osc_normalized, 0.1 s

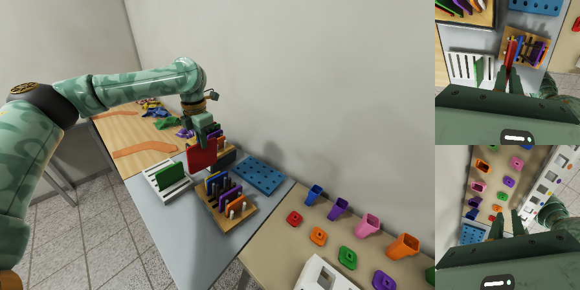R 450 -304 284, 0 -1 -100, -98 -21 0, 18. L 540 227 257, 11 -7 -99, -54 -84 0, 8. Base. Head 21 35. Camera 182 32 532, 76 30 -57, 36 -93 0

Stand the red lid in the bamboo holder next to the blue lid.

[0.000, 0.000, 0.000, 0.000, 0.000, 0.000, 0.68, -0.010, -0.122, -0.016, -0.003, -0.001, -0.013, 1.00, 0.000, 0.000, 0.000, 0.000, 0.000]
